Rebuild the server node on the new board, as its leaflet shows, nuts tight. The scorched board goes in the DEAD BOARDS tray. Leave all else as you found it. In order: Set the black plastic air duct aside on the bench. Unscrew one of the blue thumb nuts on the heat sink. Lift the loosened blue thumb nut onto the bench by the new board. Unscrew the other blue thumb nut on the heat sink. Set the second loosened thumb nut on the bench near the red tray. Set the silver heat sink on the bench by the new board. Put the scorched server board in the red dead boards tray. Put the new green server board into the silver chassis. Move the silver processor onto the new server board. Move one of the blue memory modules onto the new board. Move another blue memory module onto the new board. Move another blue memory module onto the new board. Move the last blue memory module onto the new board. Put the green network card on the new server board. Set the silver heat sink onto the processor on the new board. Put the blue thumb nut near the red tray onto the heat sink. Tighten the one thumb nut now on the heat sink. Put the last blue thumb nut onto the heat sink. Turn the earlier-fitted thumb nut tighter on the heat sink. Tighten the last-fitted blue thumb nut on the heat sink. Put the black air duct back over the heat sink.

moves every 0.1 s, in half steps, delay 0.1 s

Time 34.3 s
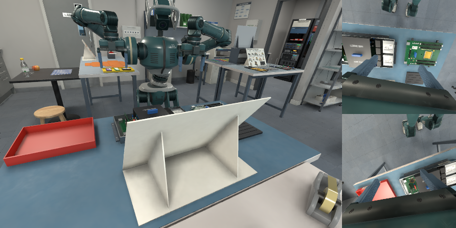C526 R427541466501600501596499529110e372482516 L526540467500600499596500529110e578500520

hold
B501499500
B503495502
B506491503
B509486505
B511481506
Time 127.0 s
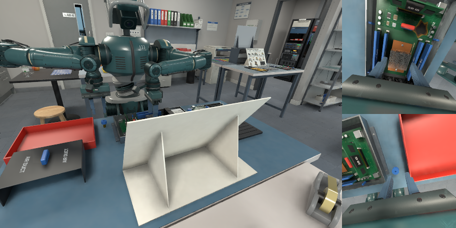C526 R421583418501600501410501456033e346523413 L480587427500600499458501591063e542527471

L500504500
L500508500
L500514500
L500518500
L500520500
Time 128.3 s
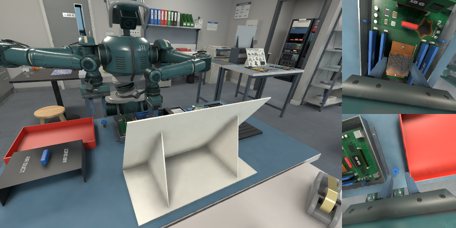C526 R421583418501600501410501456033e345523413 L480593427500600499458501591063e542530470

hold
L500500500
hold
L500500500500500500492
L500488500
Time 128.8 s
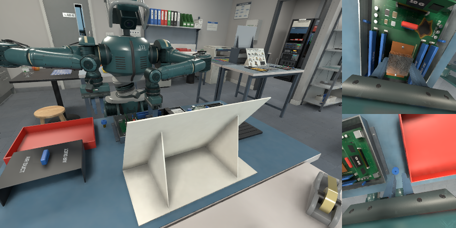C526 R421583418501600501410501456017e345523413 L480593427500600499458501591056e542530470

L500474500
L501456498
L503442499
R511498501 L516444499500494500500
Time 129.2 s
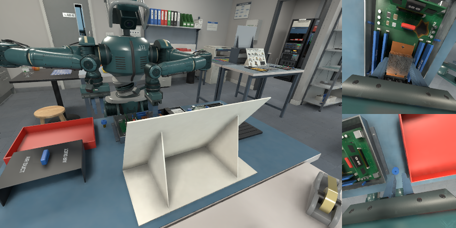C526 R421583418501600501410501456017e345523413 L480587427500600499458501591056e542527470

R524496501 L532458498500488500500
R546490502 L546474498500478500500
R564486502 L553484497500470500500
R583482503e590480466 L559492498500464500500e526488533
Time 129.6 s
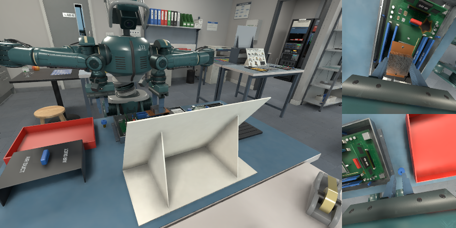C526 R428581418500600501410501456017e351522410 L488579427500600499447501585056e545523474

R598480503 L562496497500462500500
R602484505500500500500 L562500497500460500500
R599490506 L562504497501460498500
R581502502 L562504497501462498500
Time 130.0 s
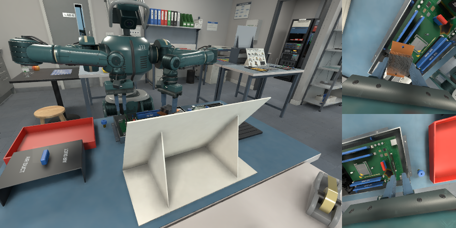C526 R449578419500600501410500456017e372518403 L501579426500600499425501566056e551522481

R559516502 L561502498498462499500
R535524501 L561502498498460499500
R515526501 L562502497500462500500
R503518499 L562502497500462500500
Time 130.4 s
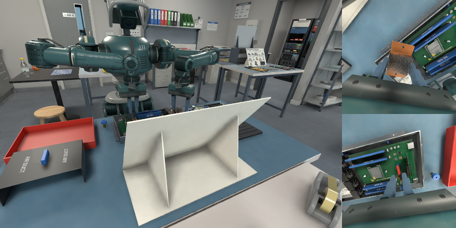C526 R460581419500600501410500456017e386520402 L514580425501600499409501541056e556523487

L562502497500460500500
L561502498500460500500
L561502498500462500500
R500500500 L562502497499462497500
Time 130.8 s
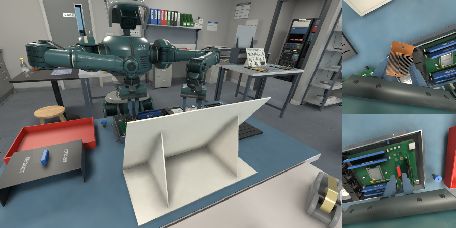C526 R460583419500600501410500456017e387521402 L528580424500600499401500513056e559524493

L562502497499460497500
L560504496500460500500
L562506497500462500500
L559510498500464500500
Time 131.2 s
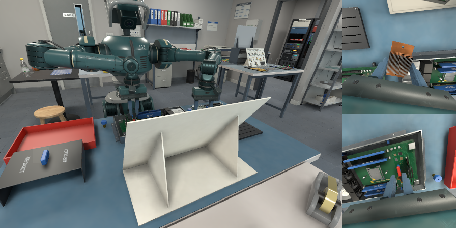C526 R460583419500600501410501456017e387521402 L541582423501600499401500484056e560524496

L559514498500464500500
L550524498498470499500
L543534499498480499500
L527542500500490500500
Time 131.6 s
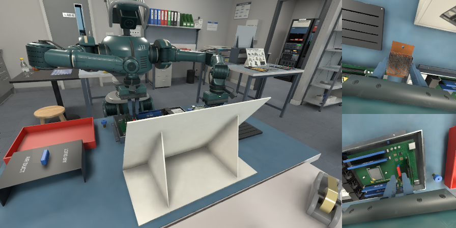C526 R460583419500600501410501456017e387521402 L553586423501600499408500460056e561526498

L511542501
L500534500e499506497
L498520499
L498512499
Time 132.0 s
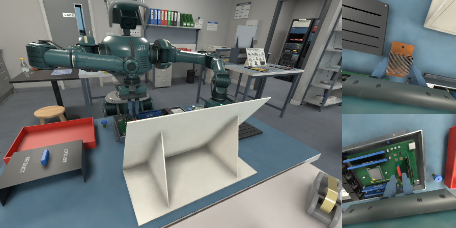C526 R460583419500600501410500456017e387521402 L555595422501600499409500458056e561530498

L499510502
L500506500
hold
hold
L500498500
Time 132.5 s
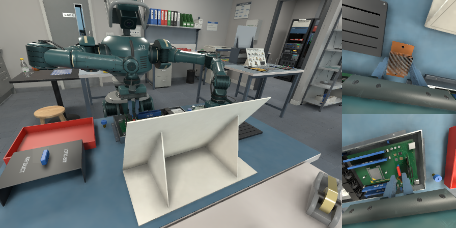C526 R460583419500600501410501456017e387521402 L555596422500600499409500458056e561530497

hold
hold
hold
L500498500500500500510
L500500500500500500507
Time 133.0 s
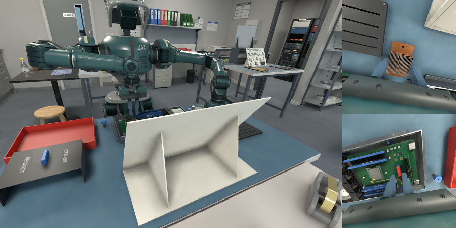C526 R460583419500600501410501456017e387521402 L555596422500600499409500458056e561530497

hold
L500502500
hold
R500504500 L500494500
R502508501 L500486500
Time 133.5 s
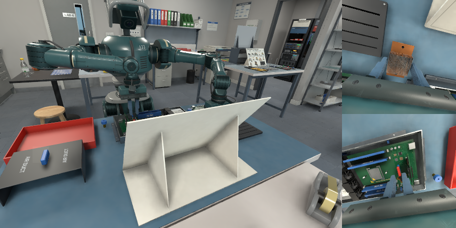C526 R460583419500600501410501456017e387521402 L555596422501600499409500458063e561530497

R502520501 L499470502
R500532500 L500456504
R500538500 L501452516
R500536500 L500458536
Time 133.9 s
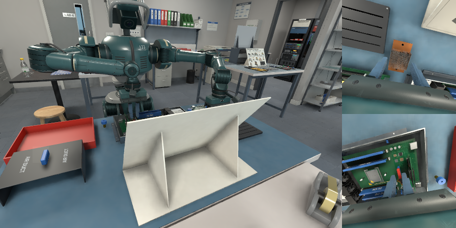C526 R460587419500600501410500456017e387523402 L555590423501600499409500458063e561528498

R499532502 L502466559
R500528500 L503474581
R500522500 L502482597
R500516500 L501488603
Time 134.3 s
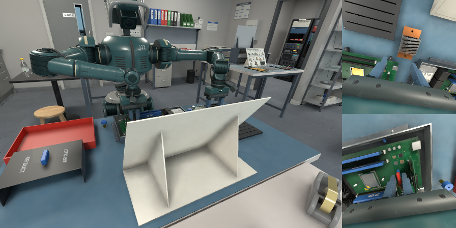C526 R460595419500600501410501456017e388527401 L556582438501600499409500458063e565525510

R500510500 L501494603
L502500601
L501510585
L500522564
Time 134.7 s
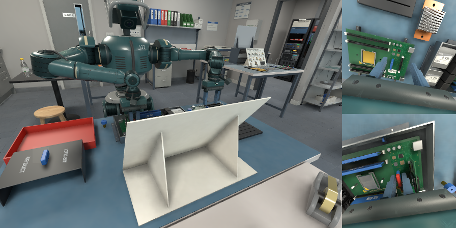C526 R460596419500600501410501456017e388528401 L557581459501600498409501458063e567526532

L500530540
L502528519
L501520507
hold
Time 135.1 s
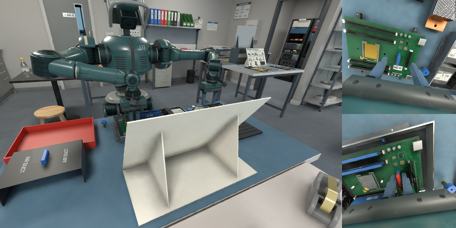C526 R460596419500600501410501456017e388528401 L557587466501600499409501458063e566528542

L500502500
hold
R500500500500500500483 L500500500501500503461
L500500500
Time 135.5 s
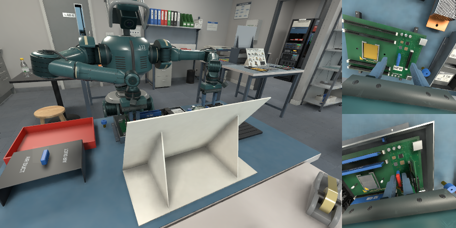C526 R460596419500600501410501456017e388528401 L557587467501600499409500458062e566528542

L500500500500500500500
hold
hold
hold
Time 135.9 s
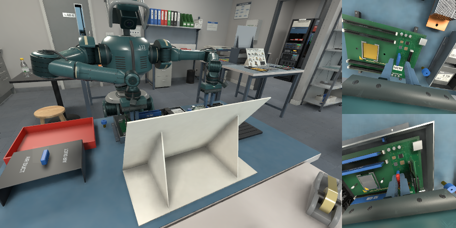C526 R460596419500600501410501456008e388528401 L557587467500600499409500458026e566528542

hold
R500492500 L500502500
R500480500 L502508501
R502460501 L502516501
R502442501 L501522503
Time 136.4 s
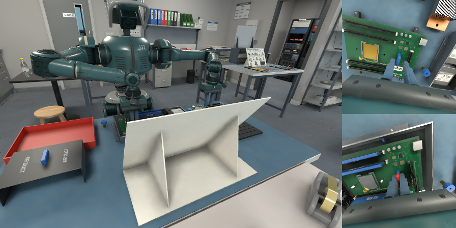C526 R460595419500600501410500456008e388527401 L557588467500600499409500458024e566528542

R493440497 L499524502
R480446490 L499522502
R460460483 L500518500
R438470472 L500514500
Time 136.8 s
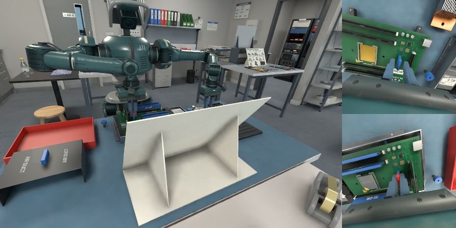C526 R458584418500600500410500456008e385522402 L557593467500600499409500458024e566529542

R419482465e410492512
R407490459e397496519
R403496457e396500527 L500500500
R401496456 Le503496499
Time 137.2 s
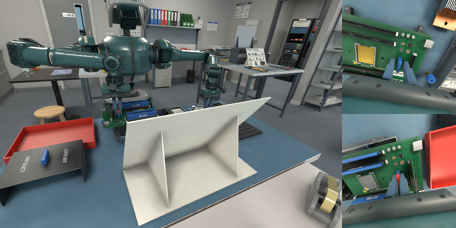C526 R442580411500600500410500456008e367520404 L557595467500600499409500458024e566529541

R401496456
R401498456
R400498458
R400498458
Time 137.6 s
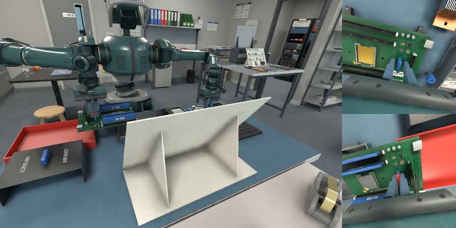C526 R420580402500600501410500456008e346522413 L557595467500600499409500458024e566529541

R401498456500502500500
R401498456
R403500457
R407504459
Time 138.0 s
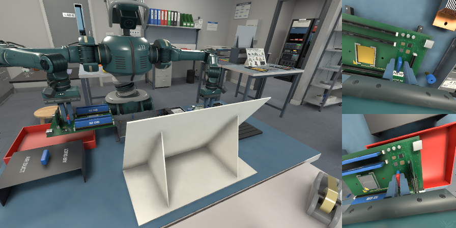C526 R399580392500600500410500456008e331525425 L557595467500600499409500458024e566529541

R421514466
R437524474
R461528483
R482526491
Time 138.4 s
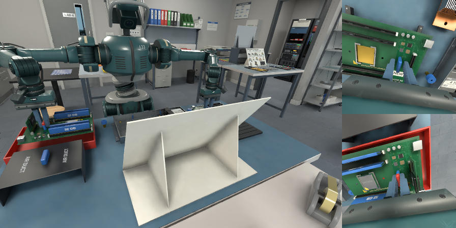C526 R381583385500600500410500456008e323527433 L557595467500600499409500458024e566529541

R498518499
hold
hold
hold
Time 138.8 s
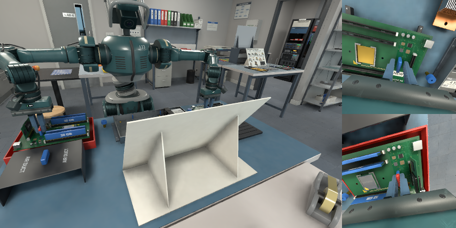C526 R379588384499600500410500457008e323528434 L557595467500600499409500458024e566529541

hold
R498500504502500496500
R496504505502498496500
R496516505
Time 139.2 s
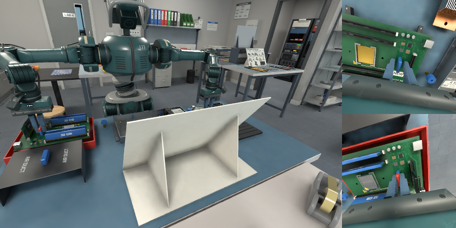C526 R379588384500600500410500457008e323528434 L557595467500600499409500458024e566529541

R499524502
R500526500
R500524500
R499518502
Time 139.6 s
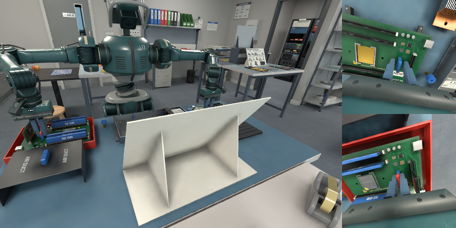C526 R378593384500600501410501456008e322529434 L557595467500600499409500458024e566529541

R499512502
R502510501
R502508501
hold
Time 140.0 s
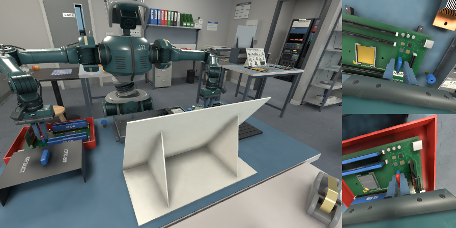C526 R378597384501600501410501456008e323529434 L557595467500600499409500458024e566529541

hold
R500502500500500500510 L500500500501500498476
hold
L500500500500500500500
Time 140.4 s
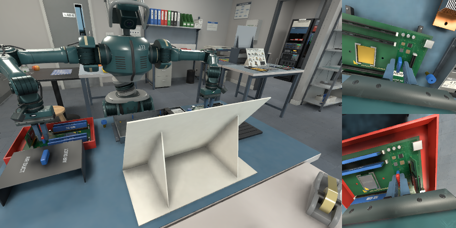C526 R379598384501600500410501456010e323529434 L557595467501600499409501458018e566529541

hold
hold
hold
R500498500 L500498500
